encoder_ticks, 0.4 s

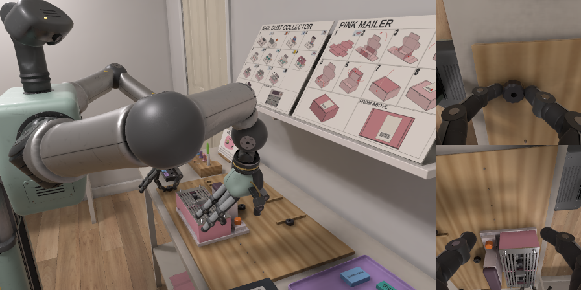R joints 125 61 -120 118 -71 23 -32, 465 -268 175, 1 25 -97, -100 1 -1, 74, tips 0 -47 145, 23 102 129, 0 45 146, -23 102 129. L joints 108 54 -126 126 -67 -3 -30, 407 273 31, 0 0 -100, 99 -14 0, 24, tips 0 28 145, 23 -103 129, 0 -14 148, -23 -103 129. Torso joints 664. Base. Camera 145 -936 614, 35 88 -32, 92 -39 -4
3469,2745,687,3387,1238,2306,1681,74,0,-47,145,23,102,129,0,45,146,-23,102,129,3282,2667,618,3482,1282,2011,1704,24,0,28,145,23,-103,129,0,-14,148,-23,-103,129,664,0,0,2048

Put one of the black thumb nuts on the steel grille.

3470,2745,687,3388,1238,2306,1681,75,0,-47,145,23,102,130,0,45,146,-23,102,129,3286,2668,620,3484,1280,2012,1705,5,0,11,140,23,-91,138,0,10,136,-23,-94,136,664,0,0,2048
